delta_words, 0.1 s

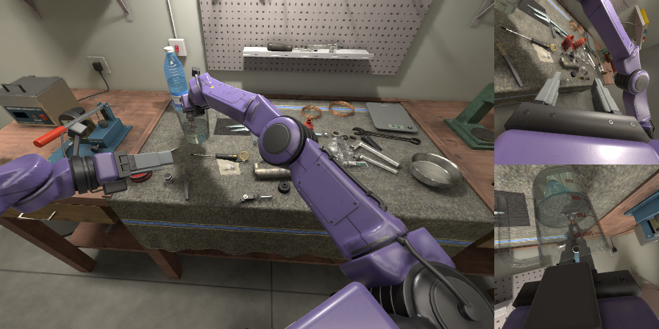R -211 429 701, -43 68 60, -87 -12 -49, 14. L -191 333 333, 74 34 57, 62 -68 -39, 59. Camera 1458, 0 72 70, 100 0 0

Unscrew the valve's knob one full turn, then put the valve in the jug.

R up 2 open 11 L right 0
